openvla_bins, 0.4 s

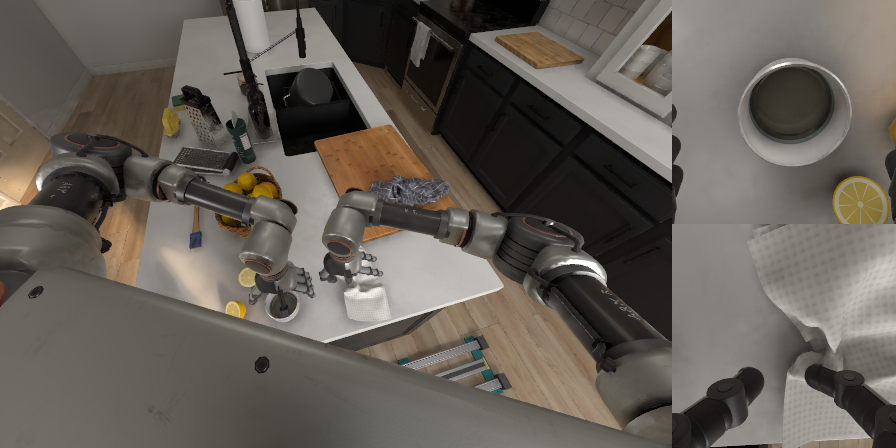R 15 146 681, 0 56 83, 96 -22 15, 25, tips 0 -22 145, 23 103 129, 0 21 147, -23 103 129. L -139 178 636, -5 57 82, -96 19 -20, 126, tips 0 76 145, 23 -74 146, 0 -74 147, -23 -75 147. Base. Head 15 56. Camera 723, 0 -56 -83

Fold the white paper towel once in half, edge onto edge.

139 129 135 128 128 128 52 128 128 128 128 128 128 128 128 128 128 128 128 128 128 128 128 128 128 255 128 128 128 128 128 128 128 128 128 128 128 128 128 128 128 128 128
